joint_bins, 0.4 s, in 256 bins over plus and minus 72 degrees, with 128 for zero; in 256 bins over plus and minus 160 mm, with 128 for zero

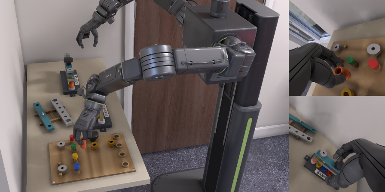R joints 127 75 -125 121 -110 60 -128, 494 -310 214, 0 0 -100, 100 0 0, 40, tips 13 13 104, 20 66 105, 5 66 105, -9 34 55, -18 32 50. L joints 103 16 -132 88 70 -71 127, 584 146 59, 0 0 -100, -67 -75 0, 13, tips 12 -25 104, 21 -51 105, 6 -52 105, -8 -34 52, -17 -33 47. Torso joints 706. Base. Camera 666 1125 856, -25 -81 -53, -96 27 4

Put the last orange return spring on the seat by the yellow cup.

128 128 128 128 128 128 128 128 128 128 128 128 128 128 128 128 128 128 128 128 128 128 128 139 130 131 146 122 134 116 0 128 128 128 128 128 128 128 128 128 128 128 127 127 128 126 128 128 128 128
